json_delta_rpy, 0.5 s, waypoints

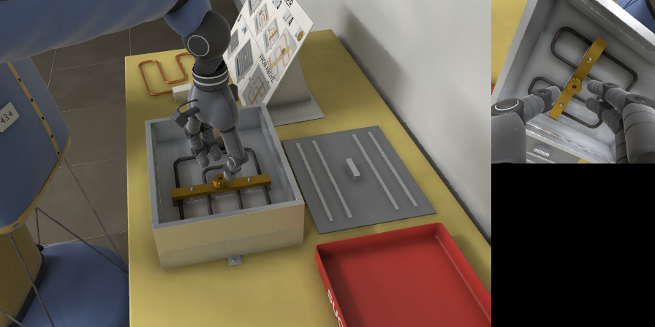R 642 -169 957, 0 0 -100, -70 71 0, 40, tips 0 -32 177, 15 31 178, -15 31 178. Camera 795 -886 1580, -11 75 -65, 99 10 -5

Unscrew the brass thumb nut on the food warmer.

{"arm": {"position": {"x": 0.8, "y": -0.8, "z": -34.1}, "rotation": {"roll": -0.2, "pitch": -0.2, "yaw": -3.7}, "thumb": {"thumb_x": 0.0, "thumb_y": -0.1, "thumb_z": 0.0}, "index": {"index_x": 0.0, "index_y": 0.1, "index_z": -0.1}, "middle": {"middle_x": 0.0, "middle_y": 0.1, "middle_z": -0.1}}}
